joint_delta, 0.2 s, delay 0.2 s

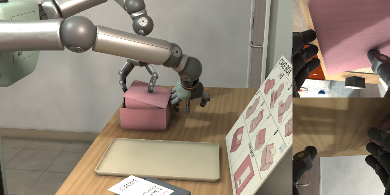R joints 97 10 -123 50 -20 51 -18, 712 44 46, -3 71 -71, -100 -4 -1, 72, tips 0 -45 145, 23 44 147, 0 45 147, -23 44 147. L joints 114 32 -112 104 -46 27 -8, 529 8 109, -3 -49 -87, 100 -1 -3, 72, tips 0 48 145, 23 -43 147, 0 -41 147, -23 -39 147. Torso joints 660. Base. Camera 778 -1345 508, -15 94 -30, 99 15 -2

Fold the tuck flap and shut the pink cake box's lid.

R500500500500500500500501t500500500i500500500m500500499r500500500 L471476497443484584505509t500502501i500495500m500494500r500492500
